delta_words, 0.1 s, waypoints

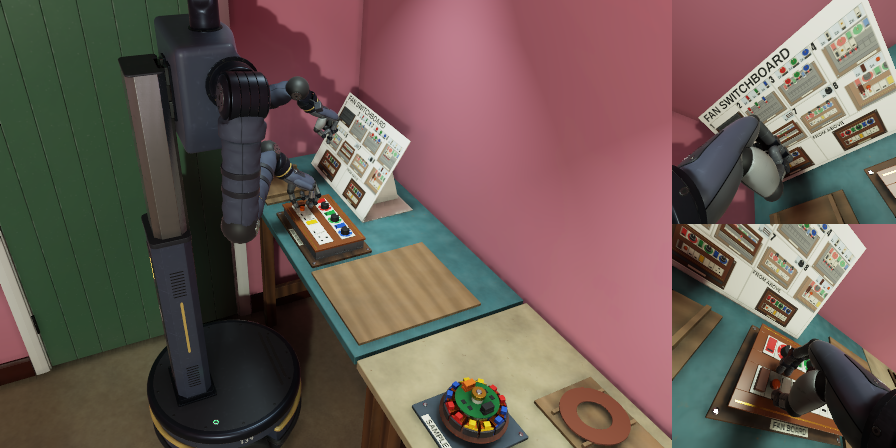R -76 977 1514, 0 100 -1, 97 0 26, 27, tips 15 27 124, 24 66 125, 7 72 126, -10 41 65, -21 39 59. L 0 866 1733, 0 100 0, -86 0 -51, 0, tips 21 -44 80, 18 -46 124, 6 -44 75, -10 -40 66, -22 -39 60. Base. Camera 1853, 2 57 82, 100 -3 0

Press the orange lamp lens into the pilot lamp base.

R right 18 up 2 away 6 ccw 1 close 2t500500500i500500500m499496499r500500500l500500500 L left 1 near 1 cw 1t501499500i499497501m500500500r500500500l500500500 B500500500
